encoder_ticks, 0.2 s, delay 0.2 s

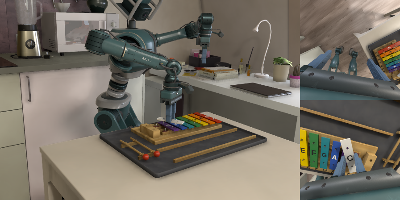R joints 42 108 -57 120 95 -72 35, 286 -474 932, 0 0 -100, -33 -94 0, 26. L joints 105 14 -80 90 -75 103 -101, 417 2 1113, 0 0 -100, 0 -100 0, 110. Torso joints 390. Base. Camera 369 -1697 1334, -13 96 -26, 99 14 2
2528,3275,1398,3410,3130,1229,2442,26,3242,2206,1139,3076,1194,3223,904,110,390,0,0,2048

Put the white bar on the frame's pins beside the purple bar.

2516,3354,1338,3482,3134,1313,2736,18,3242,2206,1139,3076,1194,3223,904,110,390,0,0,2048
